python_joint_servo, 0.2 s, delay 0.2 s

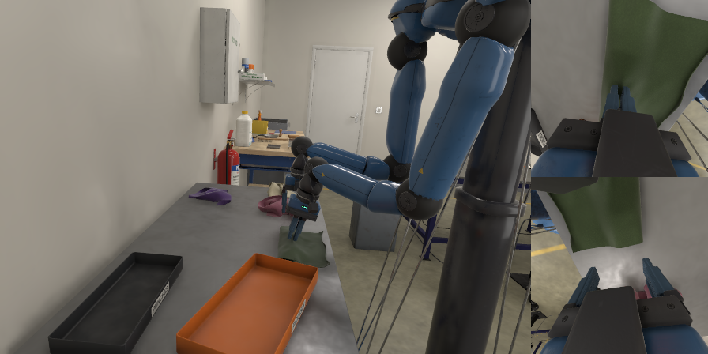R joints 4 -9 114 0 -105 -93, 374 -238 72, 0 0 -100, 100 -3 0, 80. L joints -50 6 90 -11 -87 -42, 388 -89 39, 25 0 -97, -97 3 -25, 8. Torso joints 800. Base. Camera 442 892 469, 4 -97 -24, -100 -6 5
right.servo_j([0.077, -0.163, 1.991, 0.002, -1.826, -1.622])
right.gripper.move(0.080)
left.servo_j([-0.875, 0.108, 1.570, -0.188, -1.515, -0.727])
left.gripper.move(0.008)
torso.move(0.800)
base.move(0.000, 0.000, 0.000)

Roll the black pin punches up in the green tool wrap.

right.servo_j([0.078, -0.161, 1.989, 0.002, -1.826, -1.622])
left.servo_j([-0.830, 0.155, 1.516, -0.142, -1.536, -0.772])
left.gripper.move(0.009)
